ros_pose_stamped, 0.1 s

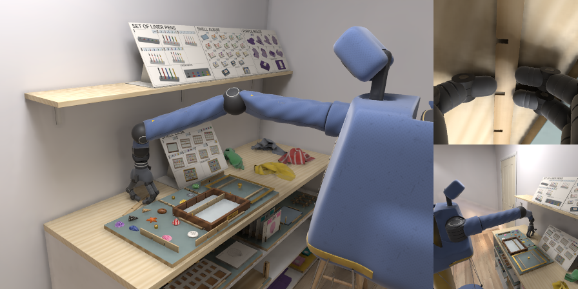R 990 12 2, 1 0 -100, -97 -23 -1, 19, tips 0 -22 158, 15 20 159, -15 20 159. Base. Camera -80 1105 772, 50 -81 -30, -85 -53 3
pose: {position: {x: 0.9904, y: 0.0121, z: 0.0018}, orientation: {x: -0.783, y: 0.622, z: -0.003, w: 0.002}}
gripper: {position: 0.0189}
thumb: {thumb_x: 0.0000, thumb_y: -0.0217, thumb_z: 0.1580}
index: {index_x: 0.0152, index_y: 0.0196, index_z: 0.1595}
middle: {middle_x: -0.0152, middle_y: 0.0197, middle_z: 0.1594}
base: {forward: 0.0000, left: 0.0000, turn_left: 0.000}

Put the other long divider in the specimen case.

pose: {position: {x: 0.9912, y: 0.0126, z: 0.0042}, orientation: {x: -0.783, y: 0.623, z: -0.003, w: 0.002}}
gripper: {position: 0.0040}
thumb: {thumb_x: 0.0000, thumb_y: -0.0179, thumb_z: 0.1566}
index: {index_x: 0.0152, index_y: 0.0156, index_z: 0.1585}
middle: {middle_x: -0.0152, middle_y: 0.0157, middle_z: 0.1584}
